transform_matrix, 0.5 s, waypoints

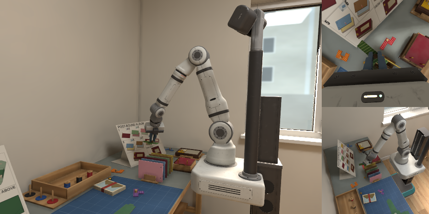R 485 -92 999, 30 -40 -87, -81 -59 -1, 12. Camera -40 1089 1277, 37 -93 -6, -93 -37 3
matrix: 0.510 -0.806 0.301 0.485 -0.701 -0.593 -0.396 -0.092 0.497 -0.009 -0.867 0.999; gripper: 0.012

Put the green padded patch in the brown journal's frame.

matrix: 0.027 -0.999 0.021 0.435 -0.865 -0.034 -0.501 -0.255 0.501 -0.004 -0.865 1.002; gripper: 0.000
